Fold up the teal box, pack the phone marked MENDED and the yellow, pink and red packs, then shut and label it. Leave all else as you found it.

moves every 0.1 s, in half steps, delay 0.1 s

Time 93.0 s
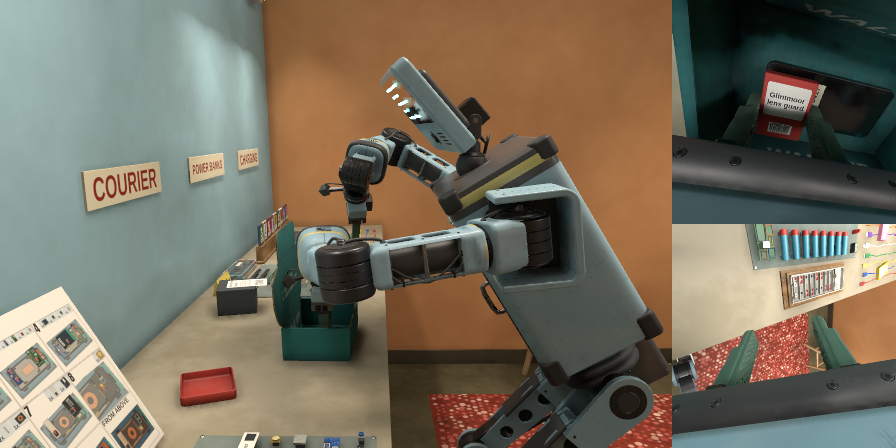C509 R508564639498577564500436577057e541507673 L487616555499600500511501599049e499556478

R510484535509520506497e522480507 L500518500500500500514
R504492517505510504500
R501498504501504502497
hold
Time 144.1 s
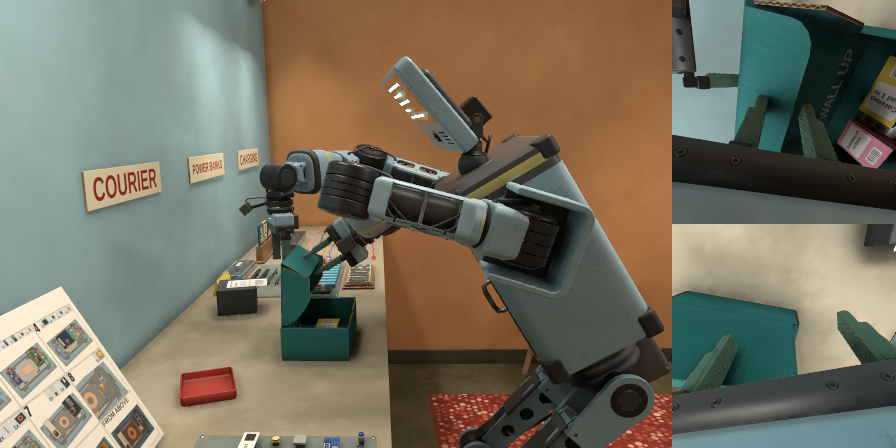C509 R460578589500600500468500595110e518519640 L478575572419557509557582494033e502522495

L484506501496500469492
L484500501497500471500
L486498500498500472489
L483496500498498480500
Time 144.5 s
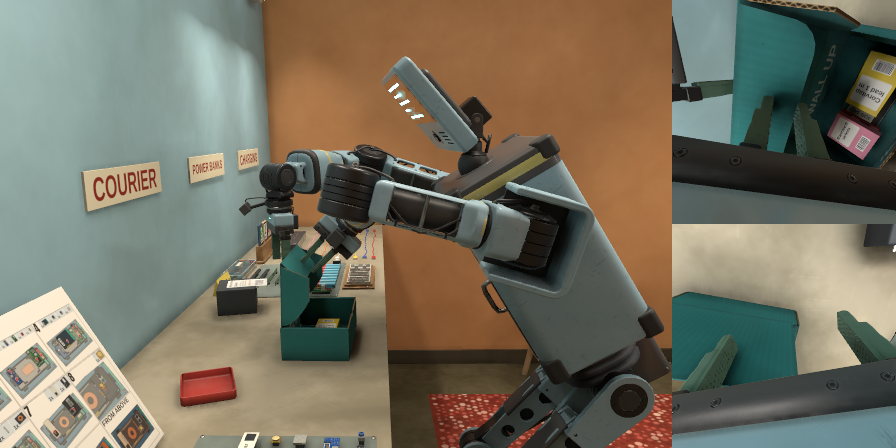C509 R460578589499600500469500595110e518519640 L476575572432573508573568492016e502523492

L484500499498498487493
L484496499
L487498499
L490498500499500503500e502494499
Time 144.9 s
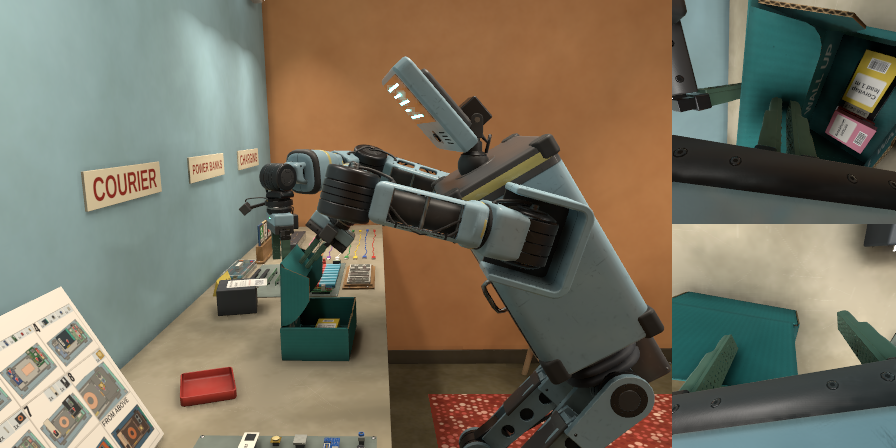C509 R459578589499600500469500595110e518519640 L475574573437577507577563491007e502523492

Le502494499
hold
L492498498500498500493
hold
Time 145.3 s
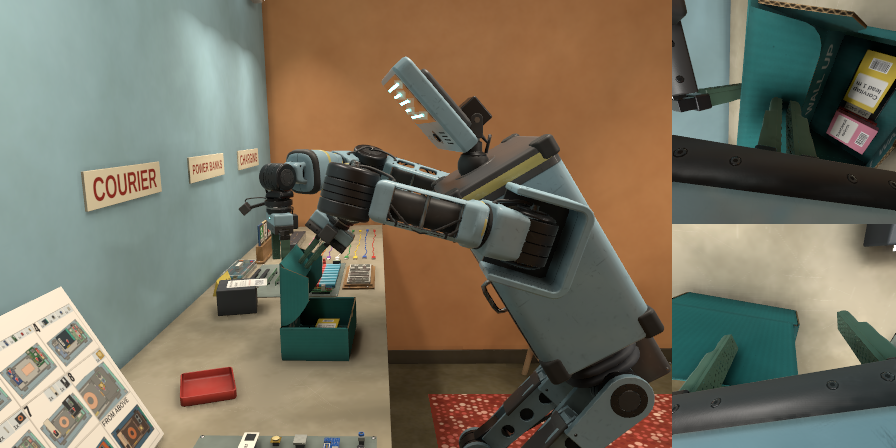C509 R459578589500600500469500595110e518519640 L474574573436577508576564491002e502522492

L496500498
hold
hold
hold
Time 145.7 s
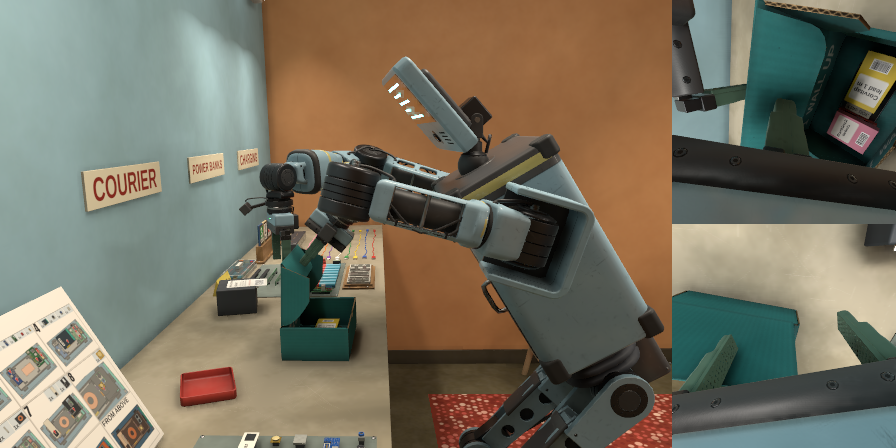C509 R460578589500600500468500595110e518519640 L474573573436577508576564491000e502522492

R508502497500496500500 L509506496499496506500
R515502494500494500500e505492507 L525508495500494507500
R525506495e505490511 L540514494500496507500
R531508496e507490517 L547518494
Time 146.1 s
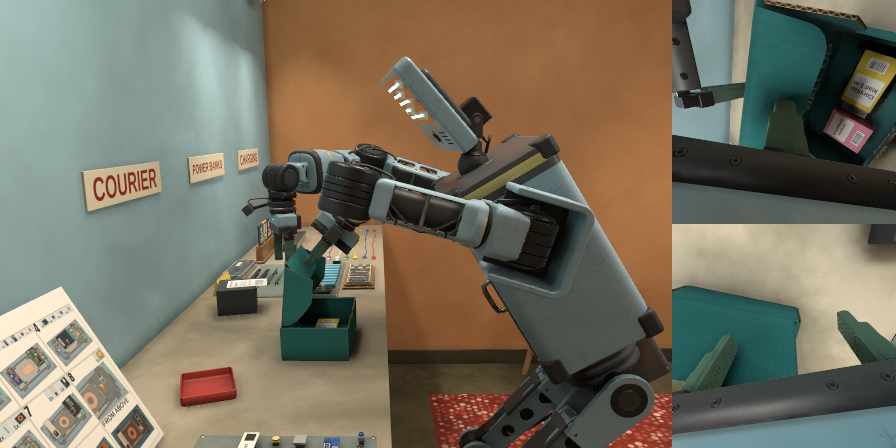C509 R463579588500600500466500594110e518518642 L479574572433574507573568494000e502522493

R535512498e508490519 L553524495
R535516498e506496520 L553526495498500494500
R537520497501500497500e505502518 L551532496496500488500
R535522498e507498517 L548538496499498484500
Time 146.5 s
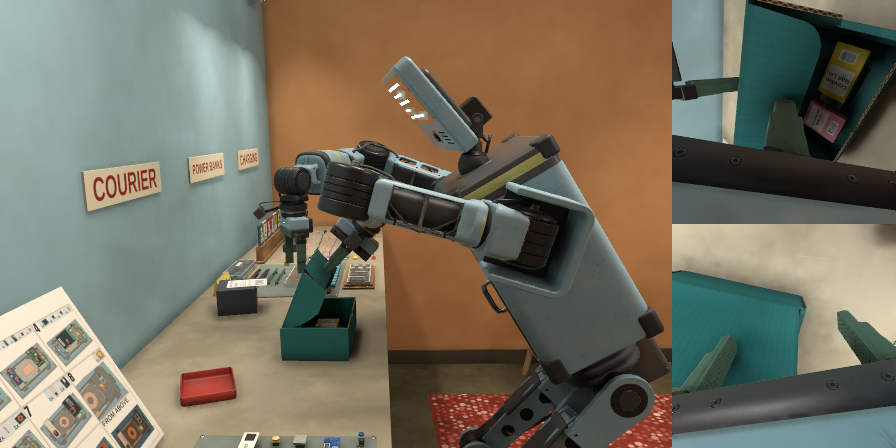C509 R470581587500600500466500594110e520517646 L491579571435576506575565493000e501523495

R533528499e505500514 L544546496499500481500
R530530498e502506513 L539548497498500480500
R528532498e500508510 L532550497496500481500
R522534500 L525550497496500481500
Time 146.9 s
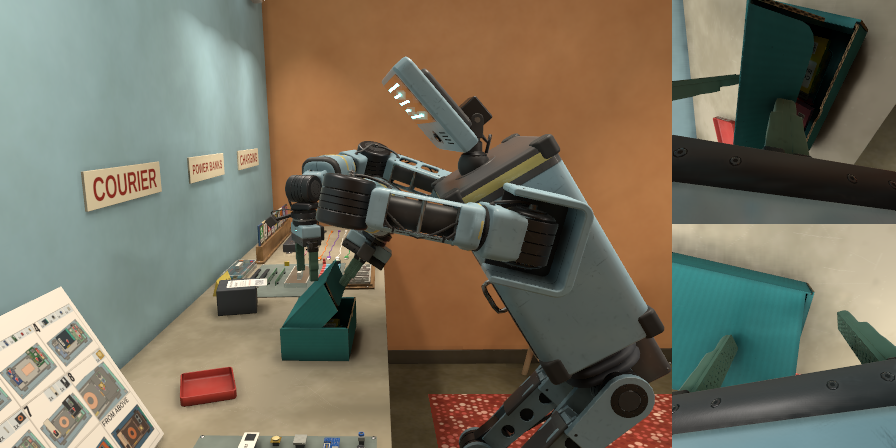C509 R477587587500600499466501594110e521517649 L499589570446584505583555493000e500528497

R516530499 L516544499498500480500
R512526499 L510536500499500481500
R507522500 L507528500500500486500
R506520501 L506524501499500488500
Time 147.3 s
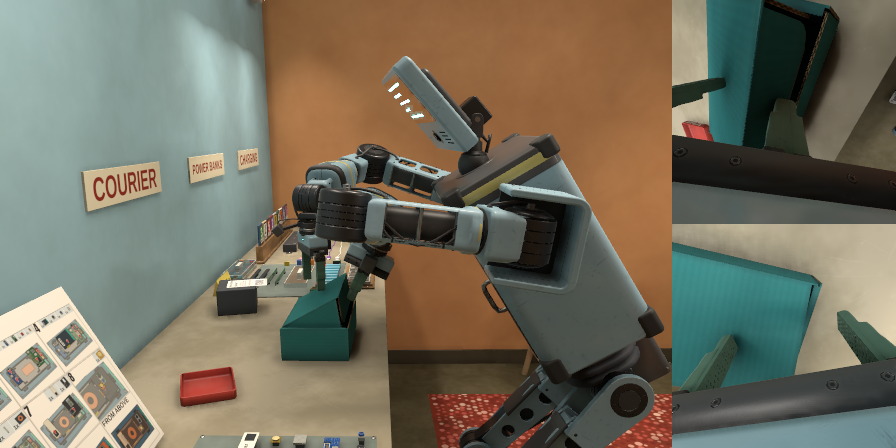C509 R480592587500600499466501594110e520519651 L503597570457590504590543492000e499534496

R503516501 L507512500500500493500
R503512501 L510498500499500496500
R503518501 L519480499500500493500
R504524499 L527468496499500491500
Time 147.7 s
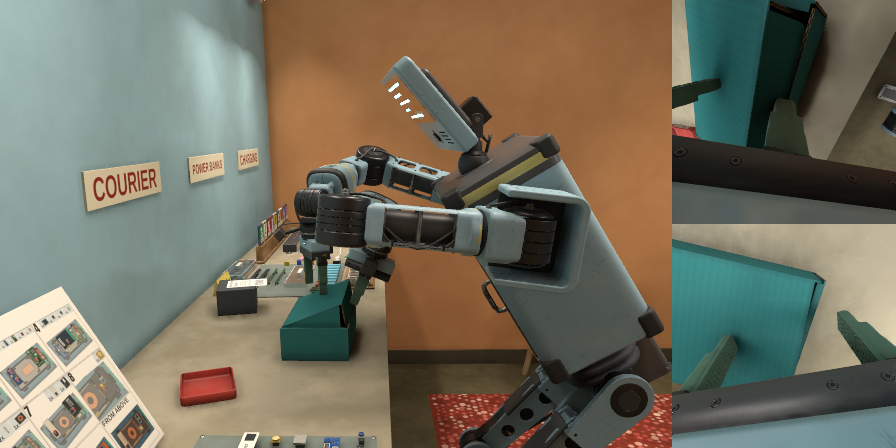C509 R481595586501600499466501594110e520521651 L505597570462593503592538492000e499535496

R503524501 L528460491499498488500
R501524502 L522458480500494486500e506476477
R498524501 L506462459500488483500e507480454
R498522501 L489468439502484482500
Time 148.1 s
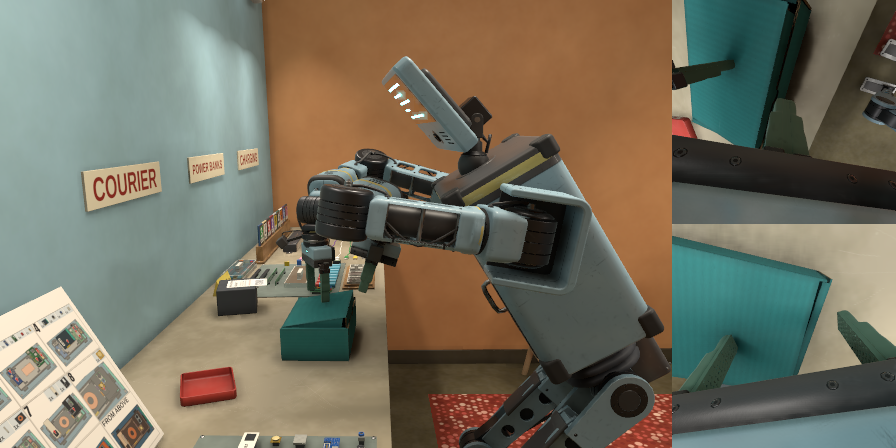C509 R482600586501600499466501594110e519523651 L510588565472596502596528496000e500530490

R498518501 L472476417502478479500
R498516501 L460486401502474479500
R498512501 L453490397504468481500
R498510501e497498492 L453492401504466481510e540510397
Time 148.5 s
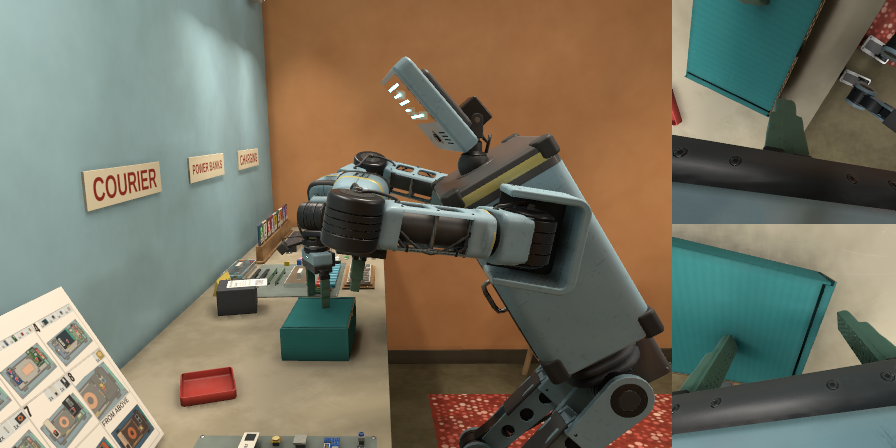C509 R482603586501600499466501594110e519525651 L502584545486599500598514515000e505533468

R498508501 L456494412503460483508
R498504501 L455498421502454489516
R498494501 L456504433502446492500
R499482503503502501492 L457506442501442494513
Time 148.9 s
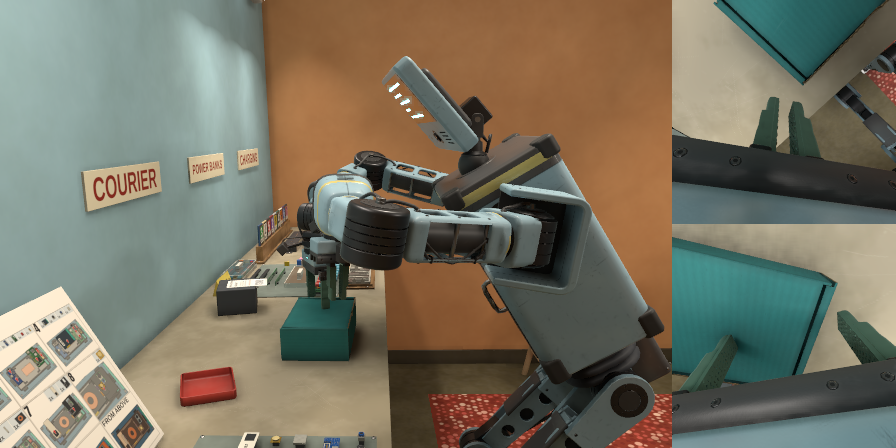C509 R482603586501600499466501594110e519524651 L492584528496600500588504547016e512535453

R503462515503504501500 L458506446502438496500
R507450531503504501481 L459504448501438497507
R513448554500504500500e532468546 L461504451501444497500e517500479
R519454572500506500474 L467506460501454497503e514500481
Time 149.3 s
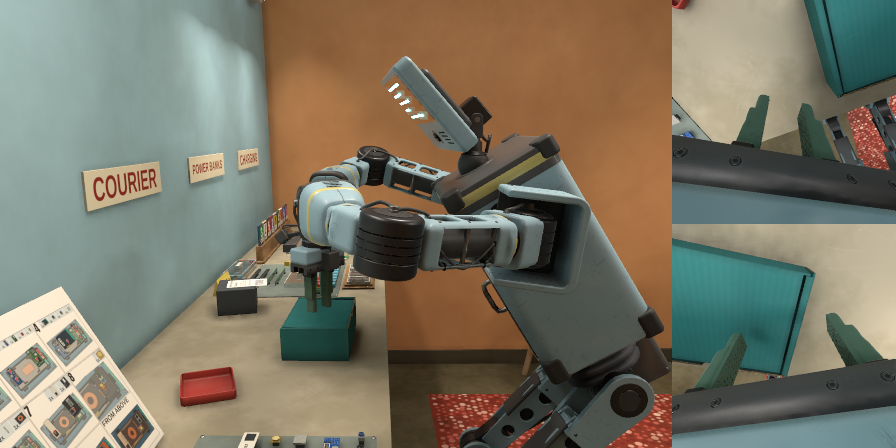C509 R484594593500600500468500595084e523519657 L484585517499600500559501581033e516537447

R523462589500506500500 L475504471502466499500e508502490
R523468596500506500476 L485502481500476500500e504502492
R522474592499506498500 L492500491500488500500e502500496
R519478577499504498492 L499500498500496500500e500498500
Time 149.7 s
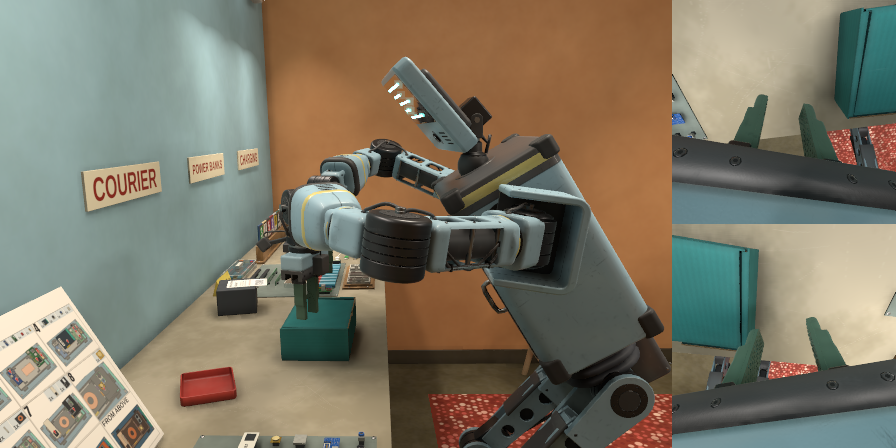C509 R488586612500600499473500596046e535516673 L480585512500600500543500591036e518537445

R513486554
R507490534502502499500
R503496515
R501498504
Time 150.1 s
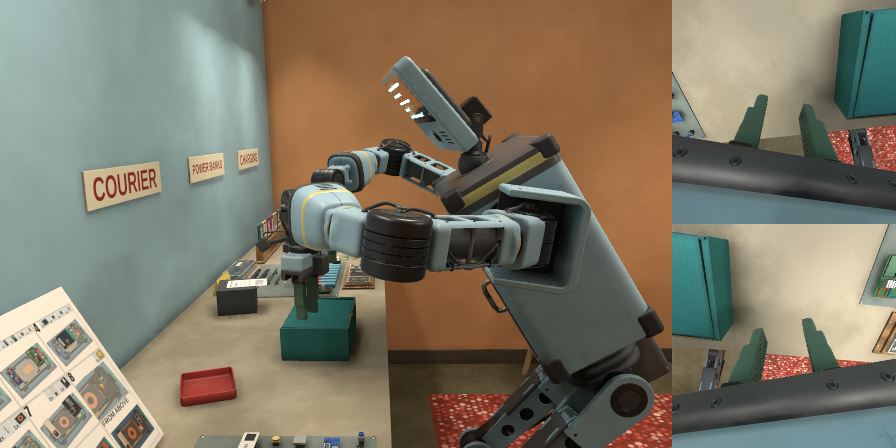C509 R490584621500600500474500597040e540516679 L480586512500600500542500591036e518537445

hold
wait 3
R502500499
hold
hold
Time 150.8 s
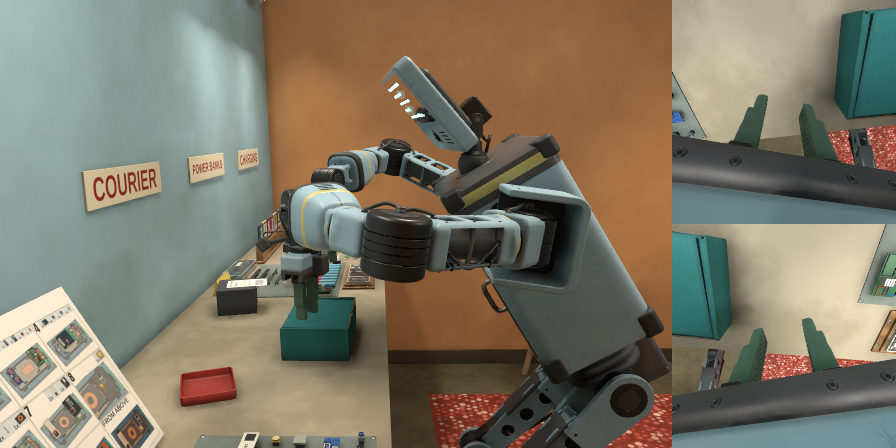C509 R490584621500600500474500597040e540516678 L480586512500600500542500591036e518537445

hold
R495500503503494505500
R486500507508486512500
R476498514514476520500
R466496518517466525497
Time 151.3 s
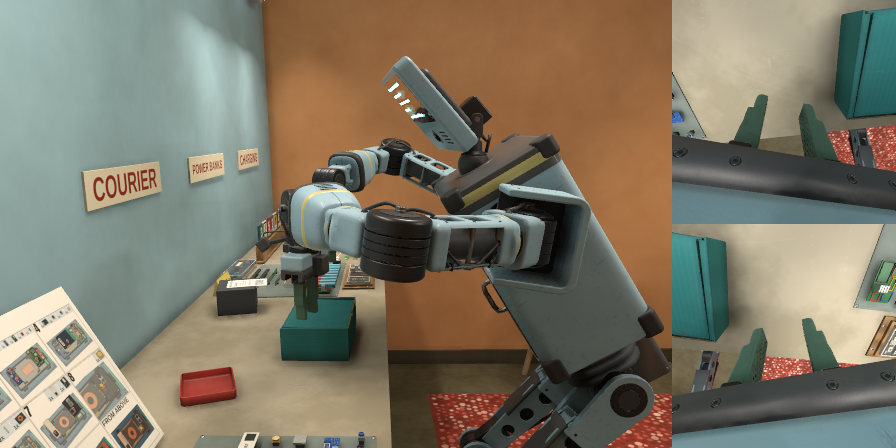C509 R488584622495600504468495594040e540515678 L480586512500600500542500591036e518537445

R460496523521458530500e507506510
R454498525524454535500e507520517
R452498526523454537500e512520521
R453496527523454537500e519510521
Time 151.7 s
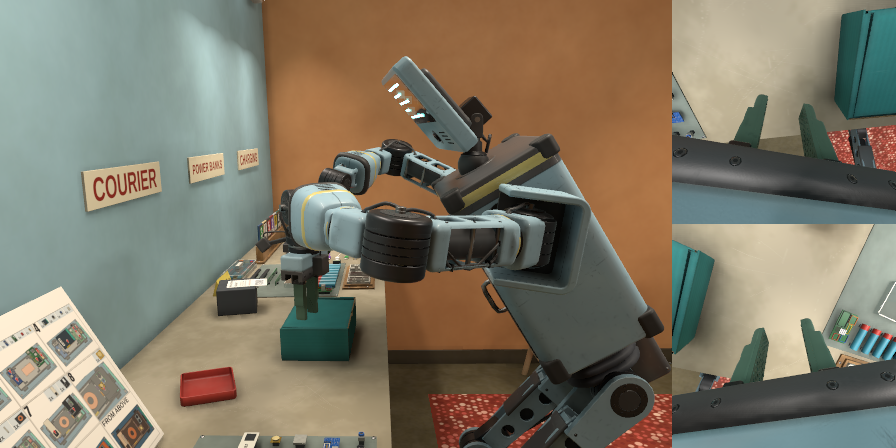C509 R479583627469594513444471578037e542518681 L480586512500600500542500591036e518537445

R453494527525452536500
R452496526526452538496
R452496526526452538500
R453498527525452536496
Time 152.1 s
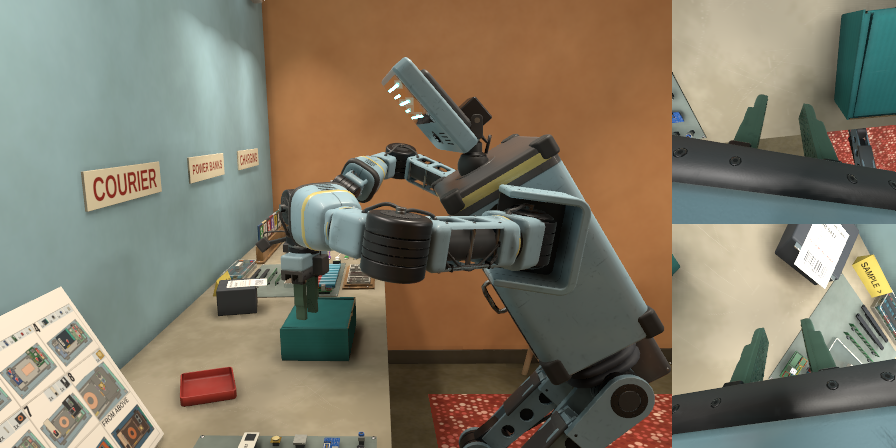C509 R469582632440579512433442547033e547522687 L480585512500600500542500591036e518537445

R452496526523452537500
R452496526523452537500e536548538
R457496525523456533500e532548532
R462496522519464528500e526536523
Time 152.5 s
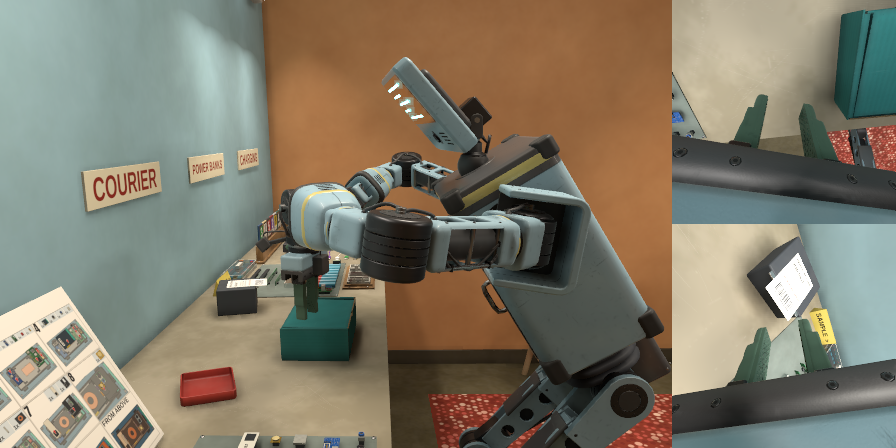C509 R459582637419559499441420512032e554530694 L480585512500600500542500591036e518537445

R471496515513472523500e520522515
R482498510509482516500
R492498506504490509500
hold
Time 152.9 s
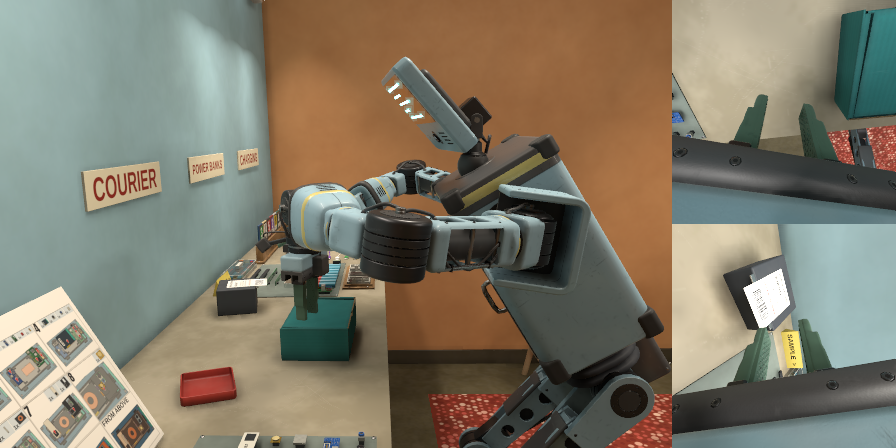C509 R454581640413547489453412494032e557534697 L480586512500600500542500591036e518537445

hold
hold
R497512499499500506500
R494528499499500513500
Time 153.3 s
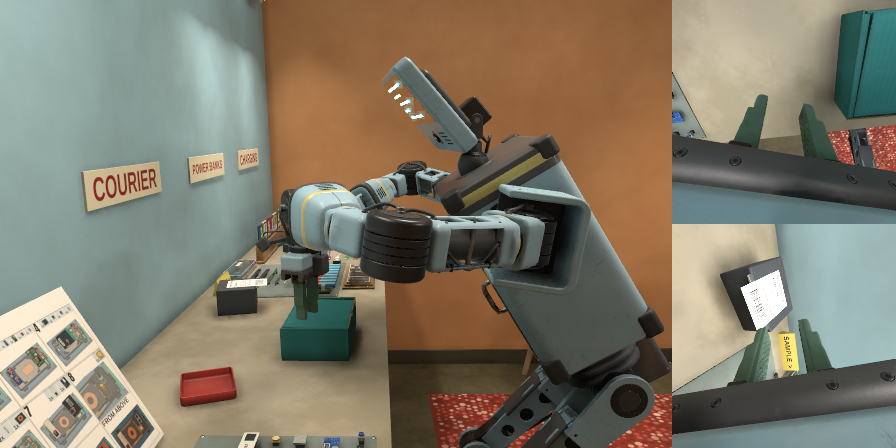C509 R454581640412546488454411494032e557535697 L480585512500600500542500591036e518537445

R489550498498500521500
R482566495497500527500
R477574494496500529500
R471566493496500529500e479580483
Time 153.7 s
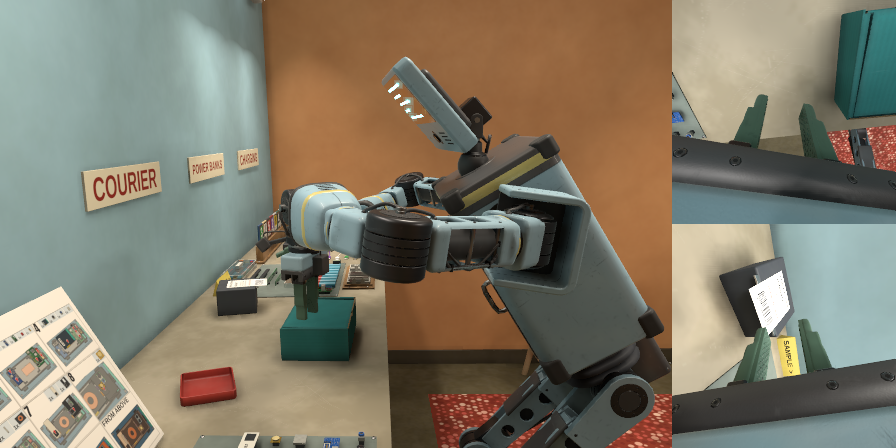C509 R451593640406531487469405496032e554551696 L480586512500600500542500591036e518537445

R464548493497498524500e471560476
R459528490498498518500
R460514491500500510500
R465506495499500506500
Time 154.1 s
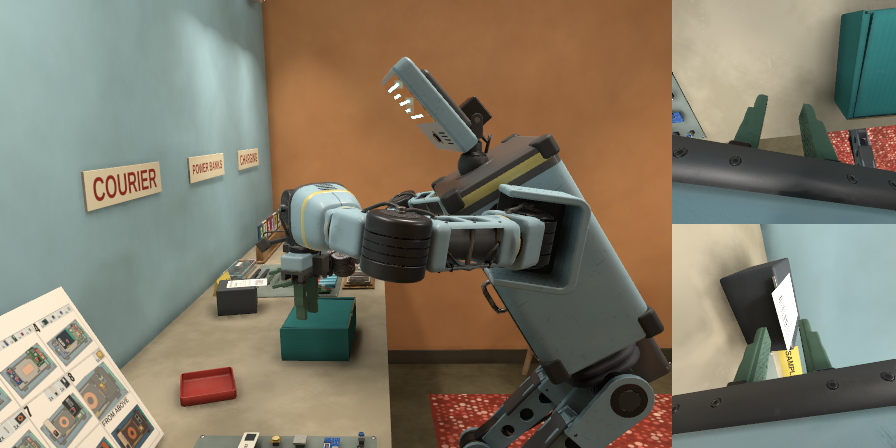C509 R443602638402516486484401498032e548561691 L480586512500600500542500591036e518537445

R473500497
R483502497
R492500498
hold
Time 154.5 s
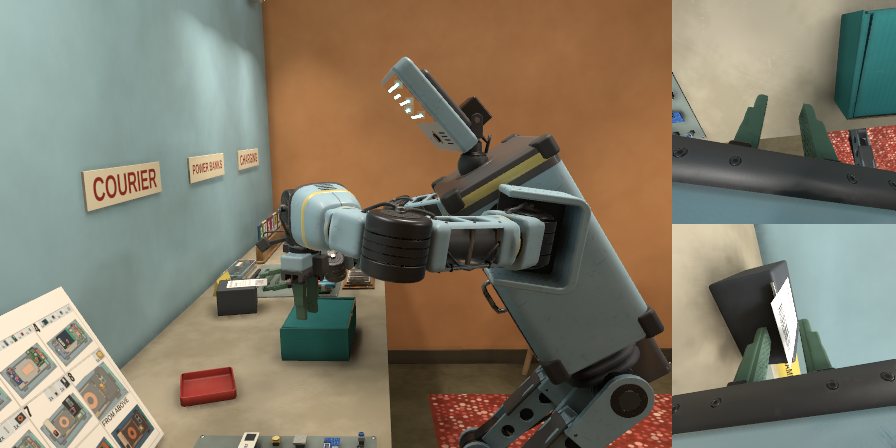C509 R438602637402514486486401499032e546562689 L480586512500600500542500591036e518537445

hold
R500500500501500502494
hold
R500500500500500500494
